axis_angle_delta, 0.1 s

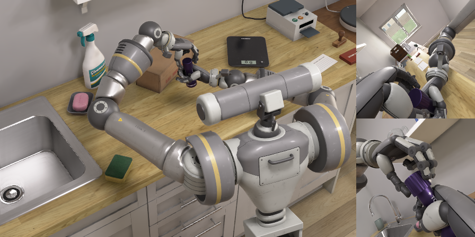R 611 99 205, -18 97 -15, 92 22 32, 0, tips -1 48 92, 15 33 77, 5 32 62, -7 22 58, -14 24 65. L 618 58 258, 1 -18 -98, -19 96 -18, 39, tips 13 -13 105, 20 -65 106, 6 -65 105, -8 -34 54, -18 -32 48. Camera -750 573 1335, 70 -24 -67, -34 -94 -1

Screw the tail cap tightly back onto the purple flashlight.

right position: 0.0 0.0 0.1; rotation: -0.84 -0.54 -0.04 0.1; thumb: 0.8 2.8 -2.2; index: -0.1 -0.2 -0.2; middle: 0.0 -0.4 -0.3; ring: -0.1 0.1 -0.6; little: 0.1 -0.1 -0.6
left position: 0.0 -0.2 0.1; rotation: -0.02 0.19 0.98 23.7; gripper: 3.9; thumb: 0.0 0.0 0.0; index: 0.0 -0.1 0.0; middle: 0.0 0.0 0.0; ring: 0.0 0.0 0.1; little: 0.1 0.0 0.0
